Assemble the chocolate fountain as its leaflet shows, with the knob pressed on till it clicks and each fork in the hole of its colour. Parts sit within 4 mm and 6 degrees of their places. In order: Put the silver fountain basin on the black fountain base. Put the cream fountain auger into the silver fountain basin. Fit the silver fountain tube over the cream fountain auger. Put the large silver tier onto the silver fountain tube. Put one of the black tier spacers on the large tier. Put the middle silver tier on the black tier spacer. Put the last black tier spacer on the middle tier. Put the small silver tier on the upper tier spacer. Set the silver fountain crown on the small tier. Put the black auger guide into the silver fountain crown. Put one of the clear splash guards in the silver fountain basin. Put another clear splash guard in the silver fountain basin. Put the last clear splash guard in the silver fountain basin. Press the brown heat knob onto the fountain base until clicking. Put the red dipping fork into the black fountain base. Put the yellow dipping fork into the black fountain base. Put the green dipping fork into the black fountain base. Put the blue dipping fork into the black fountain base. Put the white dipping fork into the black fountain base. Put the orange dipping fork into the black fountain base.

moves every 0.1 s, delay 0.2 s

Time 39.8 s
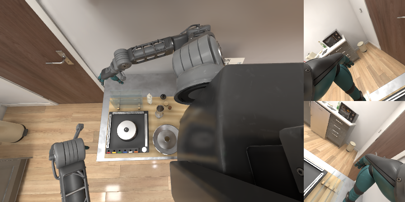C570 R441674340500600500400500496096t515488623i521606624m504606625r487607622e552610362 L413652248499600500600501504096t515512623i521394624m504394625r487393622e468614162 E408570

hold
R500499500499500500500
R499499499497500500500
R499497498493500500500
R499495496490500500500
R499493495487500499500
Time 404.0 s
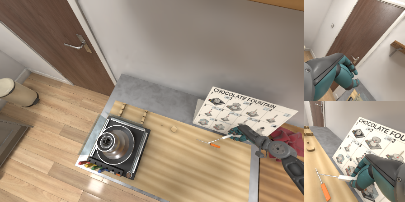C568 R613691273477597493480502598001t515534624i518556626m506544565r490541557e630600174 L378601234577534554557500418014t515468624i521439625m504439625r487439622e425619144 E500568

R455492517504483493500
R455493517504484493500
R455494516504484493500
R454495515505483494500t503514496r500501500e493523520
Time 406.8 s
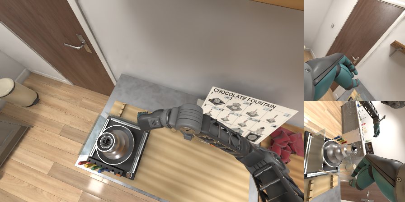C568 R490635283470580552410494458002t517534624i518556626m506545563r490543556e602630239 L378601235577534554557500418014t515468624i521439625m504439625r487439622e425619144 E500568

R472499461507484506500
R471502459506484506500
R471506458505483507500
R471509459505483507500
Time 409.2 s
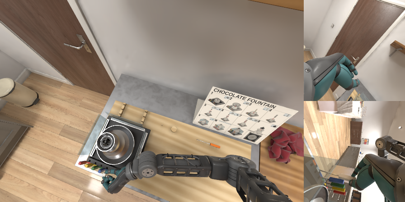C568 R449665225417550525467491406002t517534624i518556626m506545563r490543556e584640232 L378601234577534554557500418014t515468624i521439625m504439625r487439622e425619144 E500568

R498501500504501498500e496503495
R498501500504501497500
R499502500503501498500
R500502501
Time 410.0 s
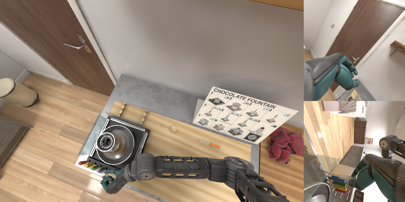C568 R449666225420552529465498406002t517534624i518556626m506545563r490543556e583641231 L378601234577534554557500418014t515468624i521439625m504439625r487439622e425619144 E500568

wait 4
R500501500
hold
R500502499
R500502500
R500503500
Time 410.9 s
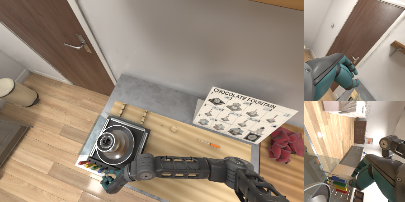C568 R449666225419552529465498406002t517534624i518556626m506545563r490543556e583641230 L378601234577534554557500418014t515468624i521439625m504439625r487439622e425619144 E500568

R500504500
R500504500
hold
hold
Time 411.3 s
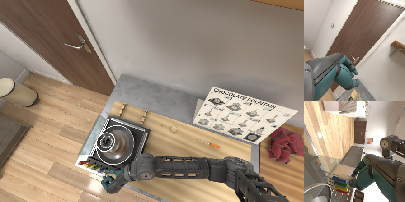C568 R449668225420552529465498406002t517534624i518556626m506545563r490543556e583641230 L378601234577534554557500418014t515468624i521439625m504439625r487439622e425619144 E500568

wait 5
R500502499
R500505499500500501500
R500510499
R500513499
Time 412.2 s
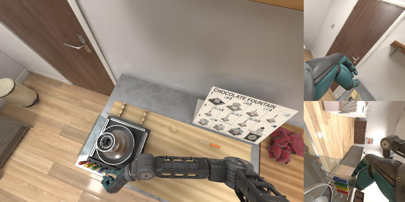C568 R449669224419552529465498406002t517534624i518556626m506545563r490543556e583641230 L378601234577534554557500418014t515468624i521439625m504439625r487439622e425619144 E500568

R499514498501501500500
R499513497
R499511497
R500507499
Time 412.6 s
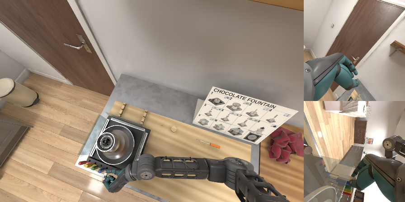C568 R449674224419551530465498406002t517534624i518556626m506545563r490543556e583642230 L378601235577534554557500418014t515468624i521439625m504439625r487439622e425619144 E500568

R500504500
hold
hold
hold
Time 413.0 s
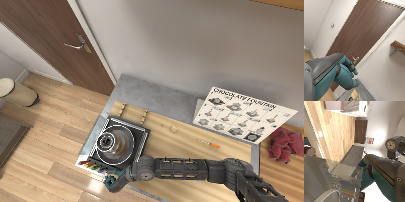C568 R449677223419551530464499407002t516534624i518556626m506545563r490543556e583642229 L378601234577534554557500418014t515468624i521439625m504439625r487439622e425619144 E500568

hold
Rt501507498i500492497
Rt500499500i500499500
Rt500498500i500502500
Rt500496500i500504500
Rt500494500i499508500m500500502r500499502
Ri499508500m500497504r500499505
Rt500498500i499505500m500500505r500499505
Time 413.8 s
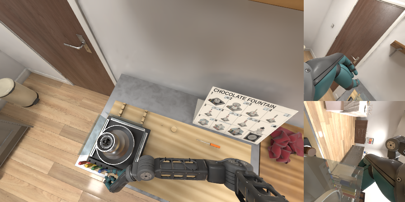C568 R449677223419551530464499407008t516530624i517561626m506545563r490543556e583642229 L378601234577534554557500418014t515468624i521439625m504439625r487439622e425619144 E500568

Rt500501500i499501500m500498505r500499505
Rm500500503r500499505
Rt499501500m500498504r500499504
Rm500499503r500499503
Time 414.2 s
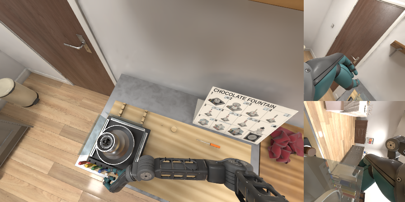C568 R449677223419551530464499407012t516528624i516566626m506543568r490542562e583642229 L378601234577534554557500418014t515468624i521439625m504439625r487439622e425619144 E500568

Rm500500502
Rm500500502
R500497500t500498500i499502500m500501502
R500491500
R502486503500501499500
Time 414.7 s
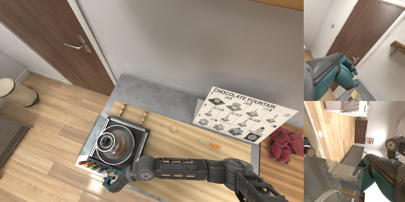C568 R449677223419551530464499407010t515528624i516565626m506542571r490541566e583642229 L378601234577534554557500418014t515468624i521439625m504439625r487439622e425619144 E500568

R506484508500504497500m500501501e504501493
R511485514499508495500e508502487
R516488522497513494500e511501484
R519490527496515493500e511501484
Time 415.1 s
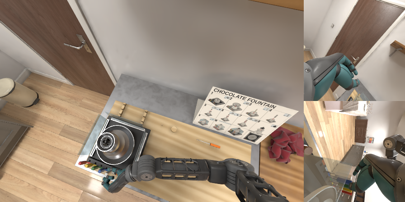C568 R450672225421553532462499407014t515526624i515568626m507543573r490541566e584642228 L378601235577534554557500418014t515468624i521439625m504439625r487439622e425619144 E500568

R521490529495516492500
R521491529495517492500
R520492528495517492500
R520493528494516493500
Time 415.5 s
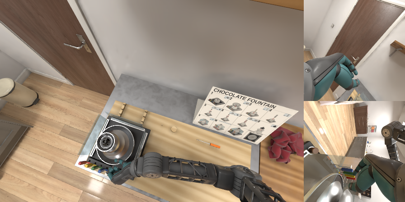C568 R459666238437564545441499419014t515526624i515568626m507543574r490541566e589642221 L378601234577534554557500418014t515468624i521439625m504439625r487439622e425619144 E500568

R521493528494516494500
R521493528494516494500e500501491
R521494527493517494500
R520495526492517495500
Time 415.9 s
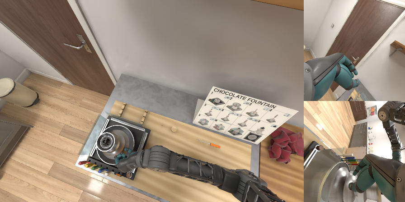C568 R469664250456574551424499436014t515526624i515568626m507543574r490541566e590642217 L378601235577534554557500418014t515468624i521439625m504439625r487439622e425619144 E500568

R521497527492516495500
R522498527492516495500
R522499526492516496500
R522501525492516497500
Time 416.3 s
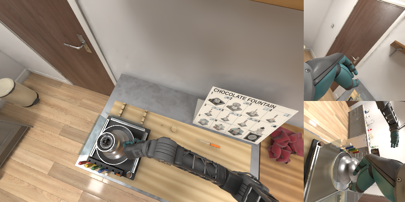C568 R477662261472582551411499453014t515526624i515568626m507543574r490541566e590643216 L378601234577534554557500418014t515468624i521439625m504439625r487439622e425619144 E500568

R523503525492516497500
R523505524491516497500e499501497
R523507522491516498500e499501495
R524509521491516499500
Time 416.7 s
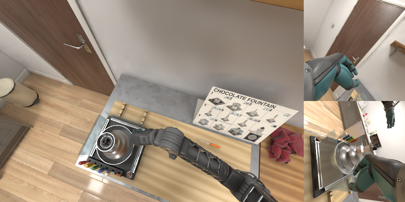C568 R489663273490589544402500479014t515526624i515568626m507543574r490541566e590643216 L378601234577534554557500418014t515468624i521439625m504439625r487439622e425619144 E500568

R526511520491516499500
R526513518491516500500
R526515516491516501500
R528516514492516501500
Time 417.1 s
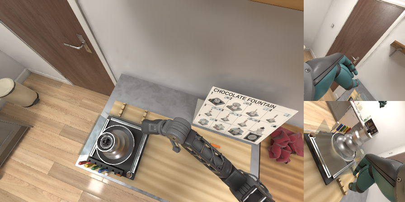C568 R500668282501595531400500503014t515526624i515568626m507543574r490541566e591642214 L378601235577534554557500418014t515468624i521439625m504439625r487439622e425619144 E500568

R529517513492516501500
R529517511491516502500
R530517508491516503500e504499486
R531515506492516503500
